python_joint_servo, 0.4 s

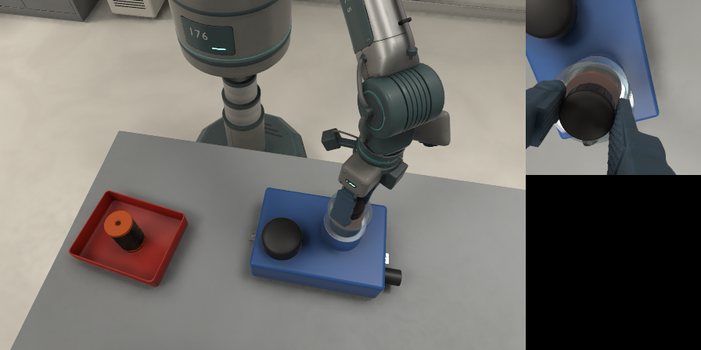R joints -44 56 70 0 54 -23, 530 475 195, 0 -1 -100, -92 39 0, 43. Torso joints 299. Base. Camera 878 441 790, -48 -20 -85, -35 94 -3
arm.servo_j([-0.761, 0.985, 1.220, -0.007, 0.937, -0.403])
arm.gripper.move(0.043)
torso.move(0.299)
base.move(0.000, 0.000, 0.000)

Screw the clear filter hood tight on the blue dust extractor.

arm.servo_j([-0.755, 1.031, 1.121, 0.000, 0.983, 0.562])
arm.gripper.move(0.033)
